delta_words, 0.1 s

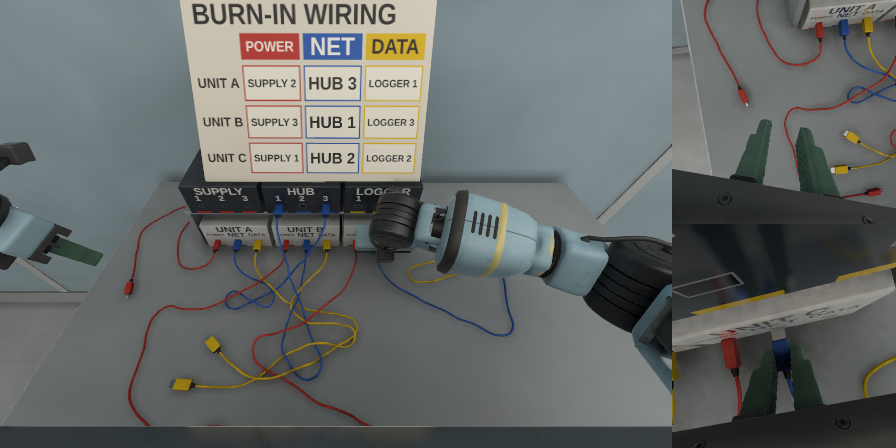R 94 516 386, 0 91 41, 100 0 0, 14. L -383 345 250, 11 95 30, 94 0 -35, 25. Base. Head 0 48. Camera 548, 0 74 67, 100 0 0

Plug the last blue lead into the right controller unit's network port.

R right 1 away 8 tipaway 0 close 14 L right 0
